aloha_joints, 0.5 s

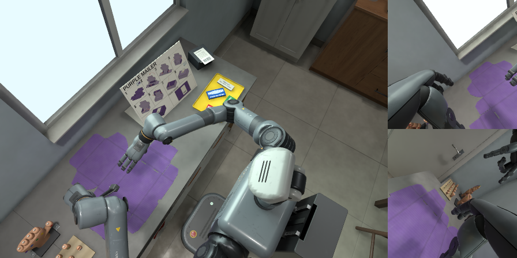R joints 45 36 -49 107 68 -56 -34, 551 57 173, 27 16 -95, -3 99 15, 96, tips 17 -13 122, 29 106 123, 6 107 125, -18 107 121. L joints 24 67 -5 130 58 -92 44, 533 287 346, 0 0 -100, -100 0 0, 71, tips 17 13 122, 29 -105 124, 6 -43 75, -13 -40 67. Torso joints 684. Camera 189 248 1232, 19 -40 -90, -83 -55 6
[0.418, 1.162, -0.084, 2.263, 1.008, -1.608, 0.767, 0.74, 0.017, 0.013, 0.122, 0.029, -0.105, 0.124, 0.006, -0.043, 0.075, -0.013, -0.040, 0.067, 0.779, 0.623, -0.850, 1.860, 1.190, -0.974, -0.588, 1.00, 0.017, -0.013, 0.122, 0.029, 0.106, 0.123, 0.006, 0.107, 0.125, -0.018, 0.107, 0.121, 0.684]

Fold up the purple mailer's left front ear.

[0.422, 1.162, -0.083, 2.262, 1.011, -1.611, 0.767, 0.74, 0.017, 0.013, 0.122, 0.029, -0.105, 0.123, 0.006, -0.043, 0.075, -0.013, -0.040, 0.066, 0.794, 0.627, -0.831, 1.835, 1.263, -1.155, -0.529, 1.00, 0.017, -0.013, 0.122, 0.029, 0.106, 0.124, 0.006, 0.107, 0.125, -0.018, 0.107, 0.121, 0.683]
